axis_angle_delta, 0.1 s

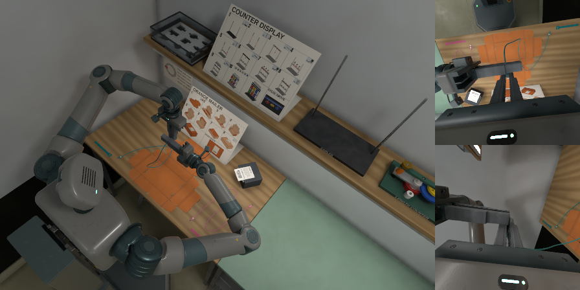R 514 114 1193, 0 100 -1, 0 -1 -100, 6. L 540 84 1206, 1 0 -100, 0 100 0, 11. Base. Camera -21 -487 2308, 50 29 -82, 63 -77 11

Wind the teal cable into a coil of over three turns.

right position: 0.2 0.3 -0.2; rotation: 0.52 0.83 0.20 0.3; gripper: 0.0
left position: 0.2 0.2 0.0; rotation: -0.88 0.47 -0.03 0.4; gripper: 0.0
base: -1.8 -1.1 -0.1
